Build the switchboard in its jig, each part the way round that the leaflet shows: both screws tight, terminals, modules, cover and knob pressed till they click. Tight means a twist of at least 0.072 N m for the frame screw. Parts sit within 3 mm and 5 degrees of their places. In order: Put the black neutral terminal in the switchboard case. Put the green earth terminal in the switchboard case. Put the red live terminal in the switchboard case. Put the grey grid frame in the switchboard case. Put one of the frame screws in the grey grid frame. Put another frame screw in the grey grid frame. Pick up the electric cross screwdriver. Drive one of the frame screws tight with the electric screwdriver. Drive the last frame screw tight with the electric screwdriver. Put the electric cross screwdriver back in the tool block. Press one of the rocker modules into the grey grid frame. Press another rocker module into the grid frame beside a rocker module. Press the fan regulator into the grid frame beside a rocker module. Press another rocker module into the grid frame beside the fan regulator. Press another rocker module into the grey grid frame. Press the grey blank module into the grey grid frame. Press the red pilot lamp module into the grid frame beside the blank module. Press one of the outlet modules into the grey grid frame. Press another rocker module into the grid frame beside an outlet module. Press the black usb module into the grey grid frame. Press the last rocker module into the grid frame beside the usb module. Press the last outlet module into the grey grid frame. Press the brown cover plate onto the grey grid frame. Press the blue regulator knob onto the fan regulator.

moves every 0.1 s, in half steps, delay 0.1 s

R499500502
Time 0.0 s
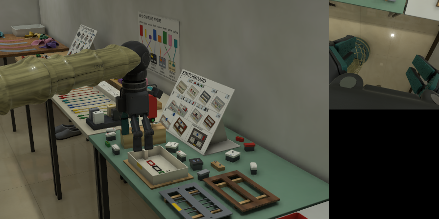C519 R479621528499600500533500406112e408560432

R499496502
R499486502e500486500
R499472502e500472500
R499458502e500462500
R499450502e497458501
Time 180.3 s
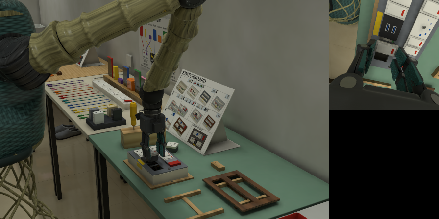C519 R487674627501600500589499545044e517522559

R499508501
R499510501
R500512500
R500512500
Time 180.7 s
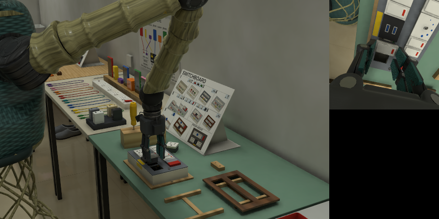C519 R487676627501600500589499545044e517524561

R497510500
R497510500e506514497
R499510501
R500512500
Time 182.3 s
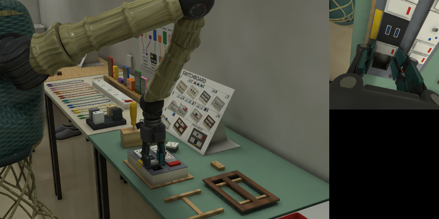C519 R487683627500600501590500545044e520529563

hold
hold
hold
hold
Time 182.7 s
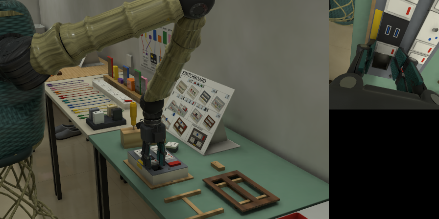C519 R487683627500600500590500545044e520529563

R499500501500500500510
R499500501500500500508
hold
hold
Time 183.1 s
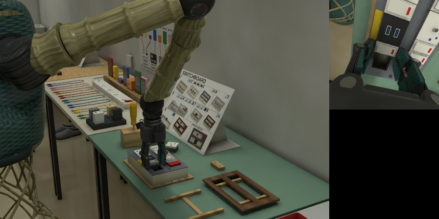C519 R487683627500600500590500545052e520529563

R499488501500502500500
R500470503500506500500
R504458518500524500505
R510454543500548500500e492482500
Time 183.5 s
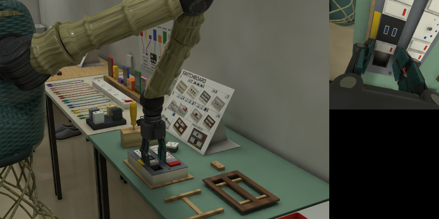C519 R487678629500600501593500537052e518525562

R518460568500568500506e498492518
R524474583499584501500e502500540
R524486585499592501500e505506554
R522492584500592500500e503508558
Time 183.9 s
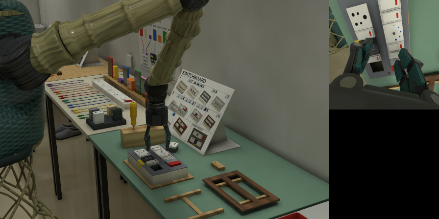C519 R492671645500600500598500478058e518525569

R521494580501592499500e502506557
R520498575501592499500e499506557
R520500578503594500500e497506561
R521504580501594501500e496506565
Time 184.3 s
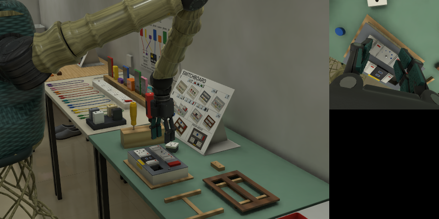C519 R497671662500600500560500420058e518526583

R522506581500592500500e494508566
R524512583501592499500e491512572
R522520581501586499500e489514575
R520532575503578500500e489522578
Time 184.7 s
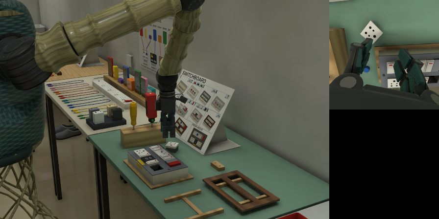C519 R502673680500600499496499400058e516529599

R514540555501558499500e493526562
R508542528501534499500
R503532509501516499500
R501514499
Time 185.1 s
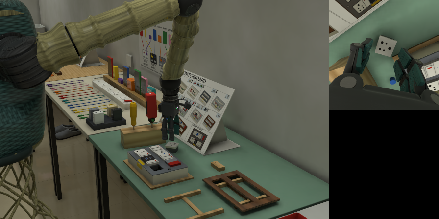C519 R505682688500600500465500406058e515534609

hold
hold
R497500500500500500500
R499510499
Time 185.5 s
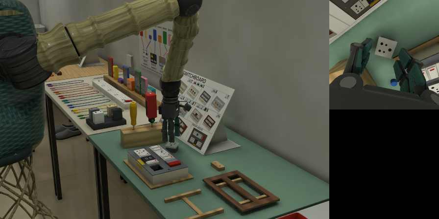C519 R504682688500600500465500406058e515534609

R500528497
R500536497501500501500
R499532499e506524506
R501518499500500500476e503516503
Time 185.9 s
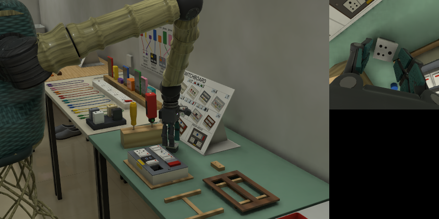C519 R504689687499600500465500406058e516538611

R500506500e501506501
hold
hold
hold
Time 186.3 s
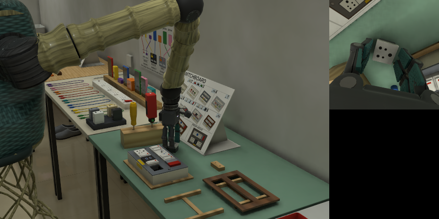C519 R505689687500600500465500406056e516539612

hold
R500500500
hold
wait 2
R500480500500496500500
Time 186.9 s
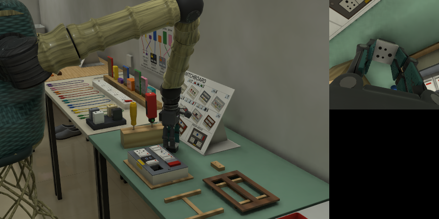C519 R505689687500600500465500406044e516539611

R499456496500486500500
R493428479500462500500e502458448
R490414457500436500500e506452422
R486422433500418500500e507456407
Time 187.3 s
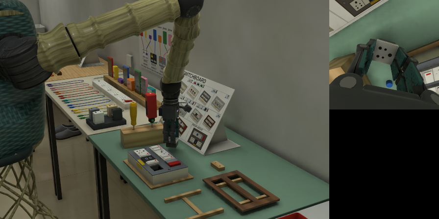C519 R504678684500600501485500401044e516531601

R482440418499408499500e511468398
R481460411497406500500e509480400
R481474411497406500500e506486405
R479484409499406501500e503494411
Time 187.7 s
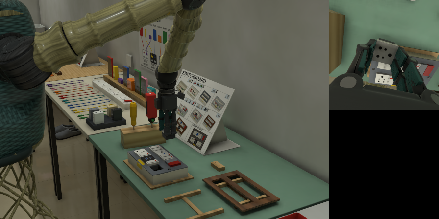C519 R500666667500600501550500414044e518525580

R478488410499406501500e502492410
R479492409497406500500e499496412
R479496406499406499500e496498412
R476500403499408499500e492498411
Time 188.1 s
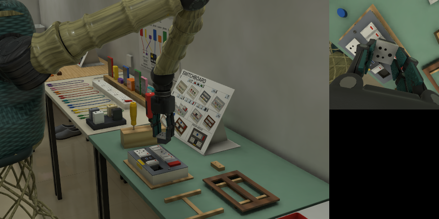C519 R496664647500600501595500468044e518524560

R477506401497410500500e490502412
R478520408497420500500
R482534423499434501500
R488542453499458501500
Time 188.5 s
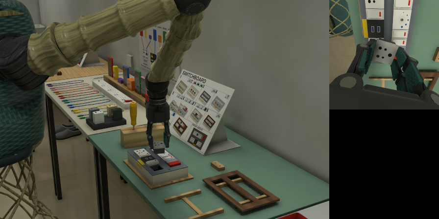C519 R491667627500600501595500530044e516526544

R496538482499478499500e510522502
R497522497499490499500
R499506501
hold
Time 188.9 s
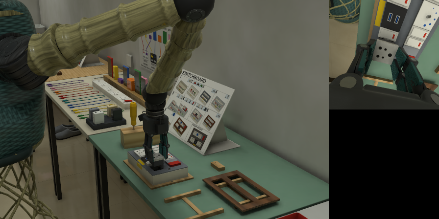C519 R490674623500600500589500545044e517529544

hold
R500500500
R500504497500502500500
R499506496
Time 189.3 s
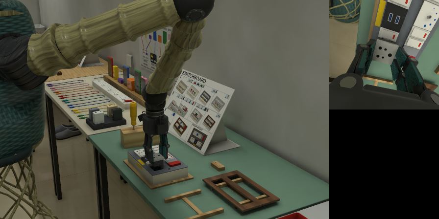C519 R490674622500600500589500545044e517529544

R499508496
R499508499
R500510503
R500510503
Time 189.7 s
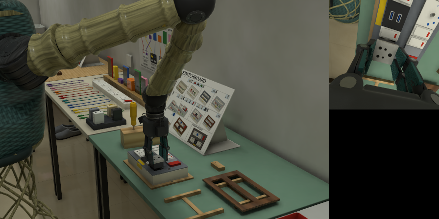C519 R490676622500600500590500544044e518531545

R499510501
R499508499
R499508499
R499510501
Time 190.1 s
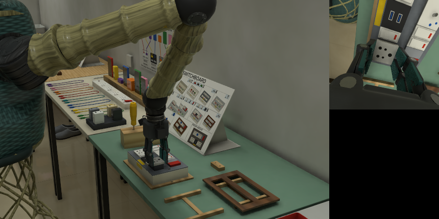C519 R490678622500600500590500544044e519532546

R499510501
R499510501
R499510501
R499510501
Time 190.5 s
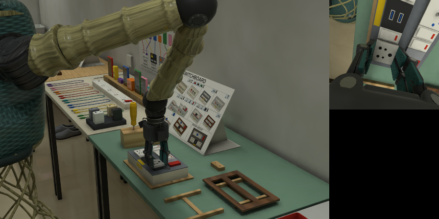C519 R490680622500600500590500544044e520533548

R499510501
R499510501
R499508501
R500508500
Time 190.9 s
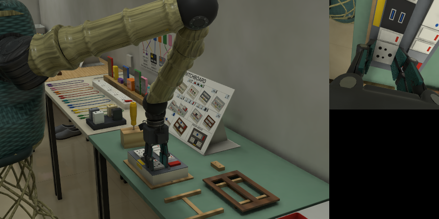C519 R490682622500600500590500544044e520535549

R500514500
R500518500e506520500
R501500501
R500500500
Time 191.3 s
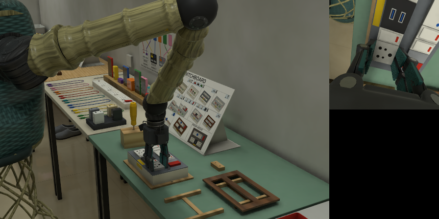C519 R490683622500600500590500544044e520535548

hold
hold
hold
hold
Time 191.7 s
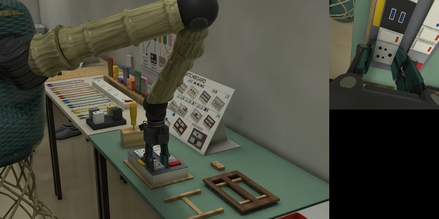C519 R490683622500600500590500544044e520535548

R499500501500500500510
R497500500500500500508
hold
hold
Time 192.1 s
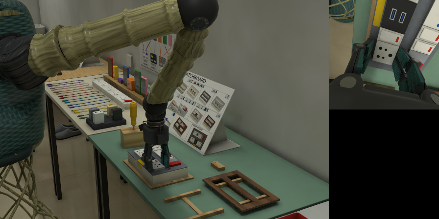C519 R490683622500600500590500544052e520535548

hold
R501488501
R503468500500500500506
R526454492
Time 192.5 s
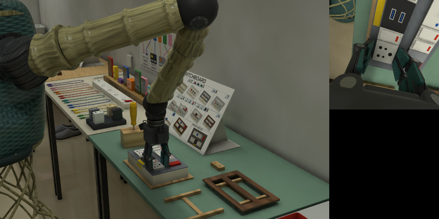C519 R490680622500600500590500544055e519533547

R558452480500500500524
R594460471e472472427
R620474463500500500529e475492425
R632488459e482506432
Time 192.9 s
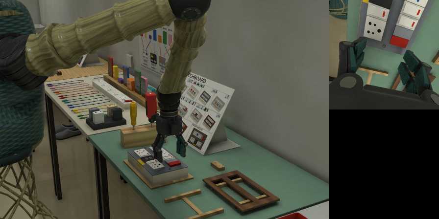C519 R509671616499600501590500544090e513527532

R637494457e488516445
R635500456e494522459
R634506457e499528473
R634514457e505534482
